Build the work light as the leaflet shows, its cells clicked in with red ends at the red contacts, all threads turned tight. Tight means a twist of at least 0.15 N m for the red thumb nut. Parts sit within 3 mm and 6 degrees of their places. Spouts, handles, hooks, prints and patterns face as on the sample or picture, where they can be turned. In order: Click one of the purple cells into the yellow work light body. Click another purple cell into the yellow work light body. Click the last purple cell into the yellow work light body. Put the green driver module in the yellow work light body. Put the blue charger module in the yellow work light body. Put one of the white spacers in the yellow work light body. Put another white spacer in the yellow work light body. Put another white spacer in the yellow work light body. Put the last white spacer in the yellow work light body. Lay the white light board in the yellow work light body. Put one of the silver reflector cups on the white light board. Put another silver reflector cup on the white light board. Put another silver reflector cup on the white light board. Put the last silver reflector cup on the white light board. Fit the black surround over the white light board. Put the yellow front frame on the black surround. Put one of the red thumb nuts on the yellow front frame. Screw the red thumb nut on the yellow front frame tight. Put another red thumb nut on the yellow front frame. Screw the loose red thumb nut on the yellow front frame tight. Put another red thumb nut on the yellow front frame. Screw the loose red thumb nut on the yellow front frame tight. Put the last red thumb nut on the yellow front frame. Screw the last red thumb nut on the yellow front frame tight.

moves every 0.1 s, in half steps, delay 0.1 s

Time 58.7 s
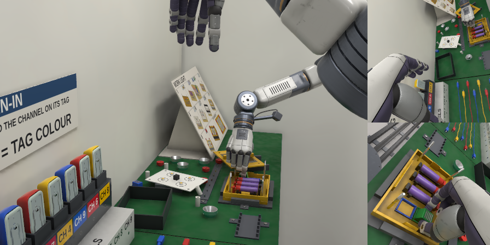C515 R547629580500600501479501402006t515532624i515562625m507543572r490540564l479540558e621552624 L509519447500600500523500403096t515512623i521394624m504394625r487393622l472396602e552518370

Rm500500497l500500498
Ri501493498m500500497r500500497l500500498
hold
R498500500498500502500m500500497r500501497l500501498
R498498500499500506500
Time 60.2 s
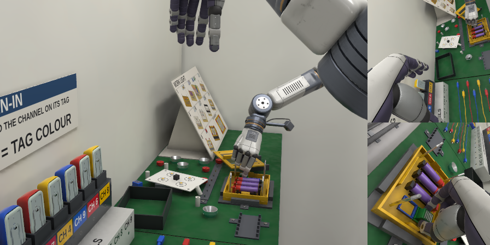C515 R547630580476597503479498402006t515532624i515562625m507544565r490542558l478541552e630548626 L509519447500600500523500403096t515512623i521394624m504394625r487393622l472396602e552518370

Rt500499500i500501500
Rt500497500i500502500
Rt500495500i500505500
Rt501492500i500507500m500500502r500500502l500500502
Rt501491500i500509500m500498504r500500504
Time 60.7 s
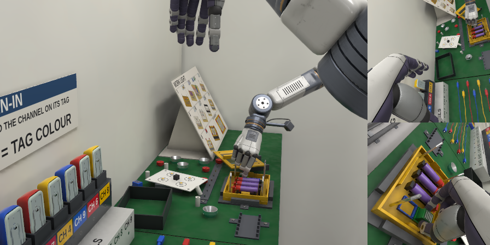C515 R547630580476597502479497402007t514531624i516562625m507544565r490542558l478541552e630548626 L509519447500600500523500403096t515512623i521394624m504394625r487393622l472396602e552518370

Rt501490501i499510501m500498505r500499503l501498503
Rt501490501i498511501m500498504l500499503
Rt502490502i498511502m499500503r500500502l500500503
Rt503491501i498512502r500500502l500500503
Rt503492501i498512502m500500502
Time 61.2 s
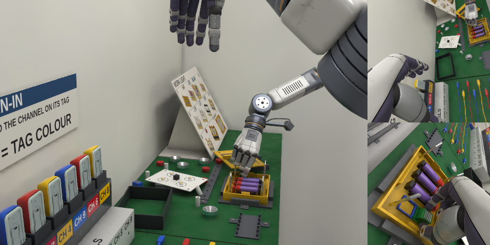C515 R547630580476597502480497402012t513526624i516565624m507542571r490541561l478540557e630548626 L509519447500600500523500403096t515512623i521394624m504394625r487393622l472396602e551518370

Rt504492501i498513502m500500502r500500502
Ri498514502
R500498500t505491501m500501501r500500502l500499501
R502480500t505491502i498515502m500501501
R500454498i497516502m500501501r500499501
R497420496m500501501r500499501l501500500
R489404496500502502500t500501500i499502500
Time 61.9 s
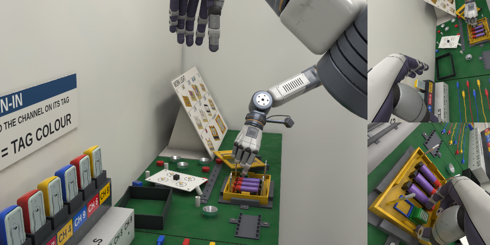C515 R547626580476597502480497402024t517520625i514575626m506543573r490541565l478539559e630546627 L509519447500600500523500403096t515512623i521394624m504394625r487393622l472396602e551518370

R458420495503506506500t497506499i501491499
R425452490504512509500i502489499
R398486486504516511500t498504499
R389512484505518513500i501496500
R387524482507518515500t500501500i500498500
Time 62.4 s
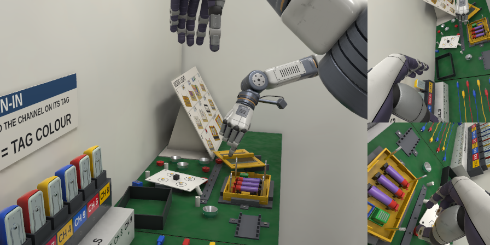C515 R534610578471596506473498404018t515524624i515571626m506543574r490540566l479539559e625545628 L509519447500600500523500403096t515512623i521394624m504394625r487393622l472396602e551518370

R387524482507518517500
R387524482507518517500
R385526483509518517500
R385528485509518515500
R387528482509518515500
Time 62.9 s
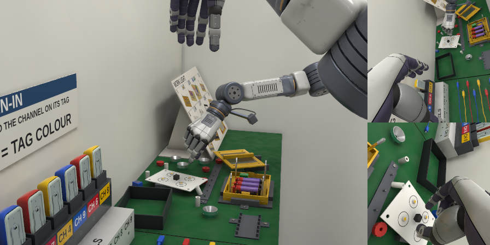C515 R505616574461591516459499409017t515525624i515569626m506543574r490540566l479539559e607562617 L509519447500600500523500403096t515512623i521394624m504394625r487393622l472396602e551518370

R387526482509518515500
R389526484511516514500
R392526485510514510500
R402524486508510509500
R423518490
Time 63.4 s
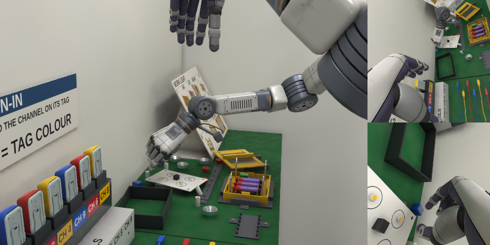C515 R477622571455585529446500416017t515525624i515569626m506543574r490540566l479539559e587570600 L509519447500600500523500403096t515512623i521394624m504394625r487393622l472396602e551518370

R448512493
R475506498
hold
hold
hold
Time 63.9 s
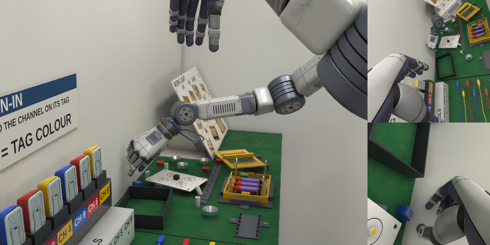C515 R465624569454583531444500417017t515525624i515569626m506543574r490540566l479539559e577569592 L509519447500600500523500403096t515512623i521394624m504394625r487393622l472396602e551518370

R500504502500502500500
R501514504498504498500
R501524506497506496500
R501532506497506496500
R501532504
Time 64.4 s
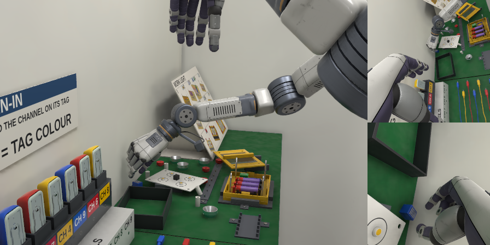C515 R465627570456584531442500418017t515525624i515569626m506543574r490540566l479539559e577570591 L509519447500600500523500403096t515512623i521394624m504394625r487393622l472396602e551518370

R500530502
R502524500
R500514500
R500506500
hold
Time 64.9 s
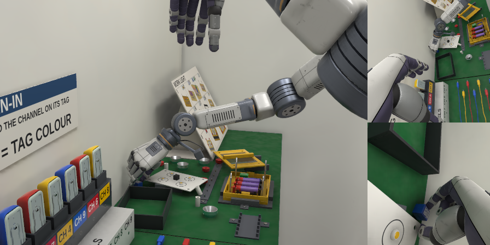C515 R466633570457584531441500419017t515525624i515569626m506543574r490540566l479539559e577571589 L509519447500600500523500403096t515512623i521394624m504394625r487393622l472396602e551518370

hold
Rt500505500i500494500
hold
Rt500505500i500494500
Rt500504500i501494500
Rt500504500i501494500
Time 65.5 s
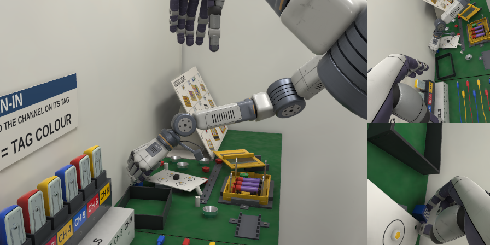C515 R465634570457584532441500419009t515529624i515564626m506543574r490540566l479539559e576571589 L509519447500600500523500403096t515512623i521394624m504394625r487393622l472396602e552518370

Rt500501499i500497499
R500500500t501506498i501493497m500500499r500500499l500500499
Rt501508498i501492497m500500497r500500497l500500497
hold
Rm500500497r500500497l501500497
